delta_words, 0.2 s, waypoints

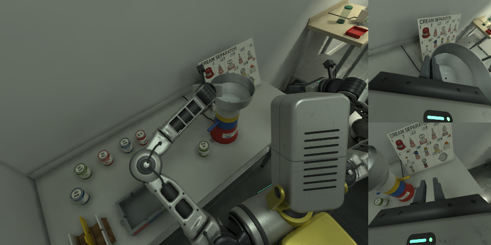R 439 563 625, -37 57 74, 89 0 45, 18. L 80 546 637, 18 51 84, 98 -10 -15, 4. Base. Camera 873, -4 78 63, 100 6 0

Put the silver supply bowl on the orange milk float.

R right 0 tipaway 0 L open 36 B500500500
